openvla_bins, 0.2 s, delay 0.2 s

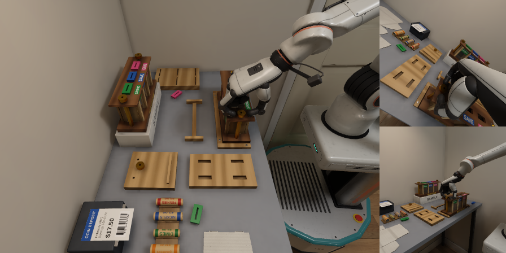R 168 -35 692, 0 67 74, -100 2 -1, 20, tips 24 37 154, 24 96 156, 9 62 105, -14 57 94, -31 55 84. Base. Camera 620, -3 -68 -73

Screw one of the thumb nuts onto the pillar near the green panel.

128 128 128 127 110 108 38 128 128 128 128 128 128 128 128 128 128 128 128 128 128 128 128 128 128
